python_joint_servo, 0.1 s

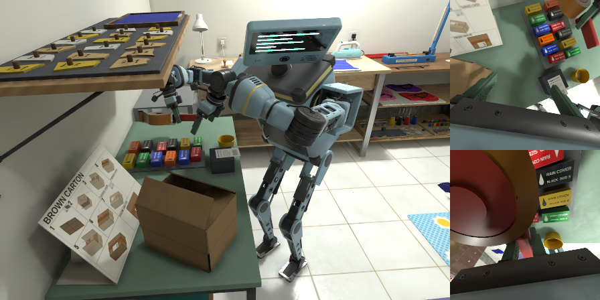R joints 80 82 -40 115 -70 95 73, 391 -378 201, -4 35 -94, -63 -74 -25, 22. L joints 127 17 -74 96 -83 80 10, 483 -56 319, 15 -44 -88, -95 -32 0, 110. Torso joints 408. Base. Camera 1075 756 802, -56 -65 -51, -74 67 -4
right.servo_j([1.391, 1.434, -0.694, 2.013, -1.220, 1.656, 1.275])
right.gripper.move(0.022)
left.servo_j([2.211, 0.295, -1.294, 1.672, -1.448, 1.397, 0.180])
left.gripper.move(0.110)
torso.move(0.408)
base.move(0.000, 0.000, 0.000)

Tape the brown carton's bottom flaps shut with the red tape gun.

right.servo_j([1.538, 1.301, -0.744, 2.067, -1.232, 1.668, 1.456])
right.gripper.move(0.000)
left.servo_j([2.209, 0.297, -1.294, 1.674, -1.448, 1.395, 0.181])
